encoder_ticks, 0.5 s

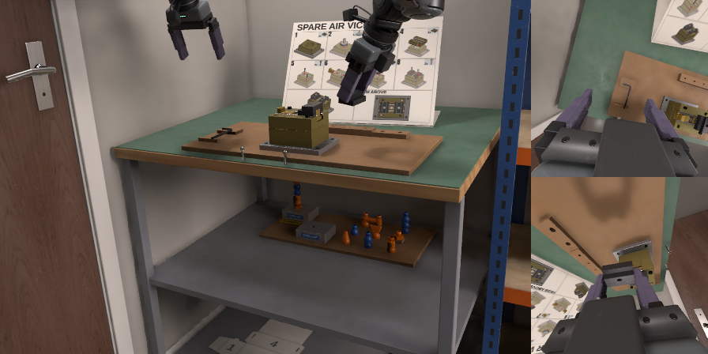R joints -25 1 6 100 -61 -52 151, 264 -120 139, 14 48 -86, -98 19 -5, 50. L joints -44 9 -1 127 -1 -61 15, 257 270 222, 37 4 -93, 11 -99 0, 94. Torso joints 714. Base. Camera -798 -549 341, 80 50 -32, 51 -86 -6
1768,2055,2121,3181,1356,1460,3767,50,1543,2148,2036,3492,2042,1359,2215,94,714,0,0,2048

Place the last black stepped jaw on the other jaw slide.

1734,2067,1840,3266,1675,1350,3624,40,1542,2147,2037,3492,2041,1358,2216,94,714,0,0,2048
